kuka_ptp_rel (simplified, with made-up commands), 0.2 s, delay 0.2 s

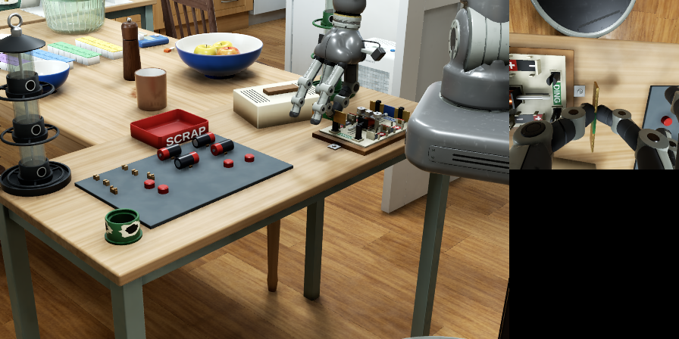R joints 71 17 38 135 -15 37 -105, 377 -179 862, 6 12 -99, 40 91 13, 0, tips 0 -10 175, 30 95 176, 0 10 177, -30 94 176. Torso joints 702. Base. Camera -20 1280 1403, 34 -84 -42, -93 -37 1

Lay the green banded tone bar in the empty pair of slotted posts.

PTP_REL {A1 0.80, A2 0.98, A3 -0.97, A4 -0.28, A5 -0.63, A6 -0.53, A7 -1.04}
